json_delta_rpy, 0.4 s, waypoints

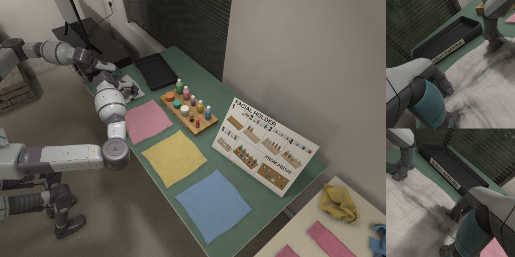R 773 30 20, 0 0 -100, 98 19 0, 54, tips 21 19 153, 30 94 155, 6 94 154. L 766 226 20, 0 0 -100, -99 15 0, 38, tips 22 -30 152, 30 -84 153, 6 -92 153. Base. Camera 470 -1044 1054, 36 48 -80, 79 -61 -1

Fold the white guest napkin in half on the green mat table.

{"right": {"position": {"x": 0.8, "y": 0.1, "z": -4.2}, "rotation": {"roll": -0.1, "pitch": 0.1, "yaw": -0.1}, "grip": 0.15, "thumb": {"thumb_x": 1.6, "thumb_y": 21.0, "thumb_z": -2.5}, "index": {"index_x": 0.0, "index_y": -17.0, "index_z": -1.8}, "middle": {"middle_x": 0.0, "middle_y": -11.4, "middle_z": -0.9}}, "left": {"position": {"x": 1.7, "y": 0.2, "z": -4.3}, "rotation": {"roll": 0.0, "pitch": -0.4, "yaw": 0.0}, "grip": 0.19, "thumb": {"thumb_x": 0.1, "thumb_y": -6.4, "thumb_z": -0.2}, "index": {"index_x": 0.0, "index_y": 6.2, "index_z": 0.1}, "middle": {"middle_x": 0.0, "middle_y": 9.3, "middle_z": 0.7}}, "base": {"forward": 0.2, "left": -0.1, "turn_left": 0.0}}
